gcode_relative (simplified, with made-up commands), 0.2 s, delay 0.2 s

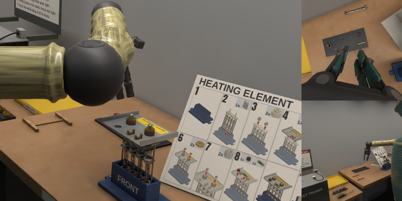R 828 -35 174, 33 8 -94, -36 -91 -21, 27. Camera 169 -1254 646, 49 80 -34, 86 -50 9

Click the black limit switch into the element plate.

G91 G1 X14.3 Y28.6 Z-10.7 A-2.5 B-3.2 C6.7 S27.3
